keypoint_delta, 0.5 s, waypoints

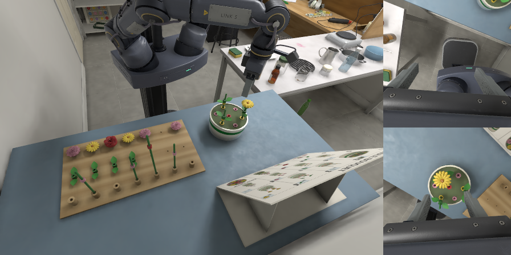R 221 395 524, 0 100 0, -47 0 -88, 65. L 193 281 840, 0 100 0, -81 0 -59, 110. Camera 632, 4 76 64, 100 -6 0

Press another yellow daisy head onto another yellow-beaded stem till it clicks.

R323551468495500504505500499 L499500500501500499501500500
